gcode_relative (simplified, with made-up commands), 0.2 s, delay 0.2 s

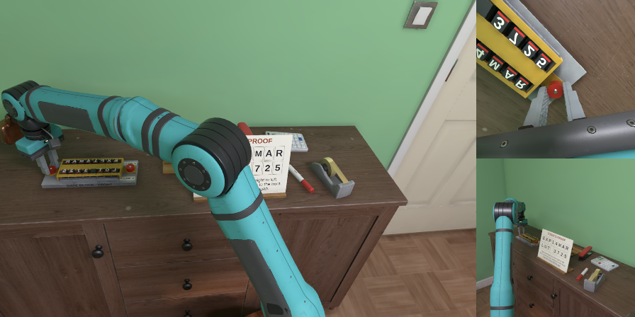R 507 742 37, 0 0 -100, -90 44 0, 24. Camera -249 284 745, 76 -9 -64, -4 -99 9

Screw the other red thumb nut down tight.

G91 G1 X0.4 Y-0.1 Z0.0 A-0.1 B0.0 C0.2 S38.7
